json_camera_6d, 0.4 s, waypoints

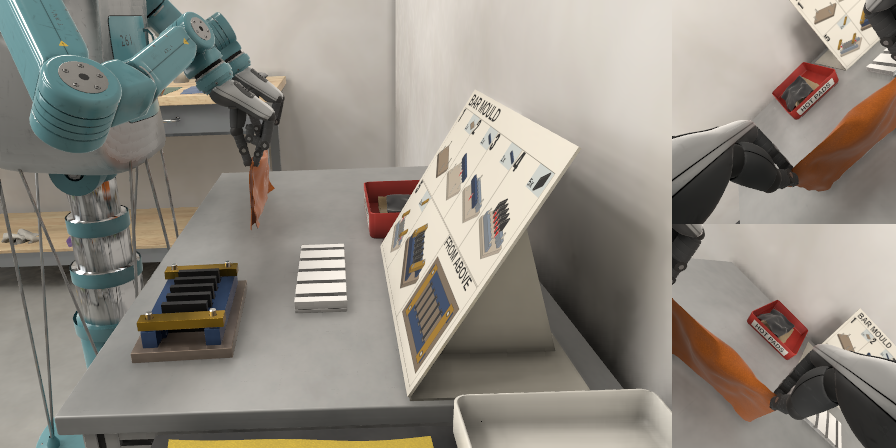R -148 -115 1027, -5 94 33, 100 4 4, 0, tips 15 40 125, 17 53 126, 6 45 63. L -152 -189 1234, -6 94 34, -100 -5 -4, 0, tips 15 -40 125, 16 -53 126, 7 -45 63. Base. Camera 383, -3 -94 -34
{"right": {"position": [-0.148, -0.115, 1.027], "rotation": [-0.019, -0.334, 0.942, 0.998, 0.044, 0.036], "gripper": 0.000, "thumb": [0.015, 0.040, 0.125], "index": [0.017, 0.053, 0.126], "middle": [0.006, 0.045, 0.063]}, "left": {"position": [-0.152, -0.189, 1.234], "rotation": [0.020, 0.343, -0.939, -0.998, -0.049, -0.039], "gripper": 0.000, "thumb": [0.015, -0.040, 0.125], "index": [0.016, -0.053, 0.126], "middle": [0.007, -0.045, 0.063]}, "base": [0.000, 0.000, 0.000]}

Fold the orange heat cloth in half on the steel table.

{"right": {"position": [-0.148, -0.112, 1.028], "rotation": [-0.019, -0.337, 0.941, 0.998, 0.052, 0.039], "gripper": 0.000, "thumb": [0.019, 0.073, 0.108], "index": [0.023, 0.019, 0.107], "middle": [0.006, 0.045, 0.063]}, "left": {"position": [-0.152, -0.186, 1.235], "rotation": [0.021, 0.343, -0.939, -0.998, -0.049, -0.040], "gripper": 0.000, "thumb": [0.019, -0.075, 0.108], "index": [0.023, -0.019, 0.107], "middle": [0.007, -0.045, 0.063]}, "base": [0.000, 0.000, 0.000]}
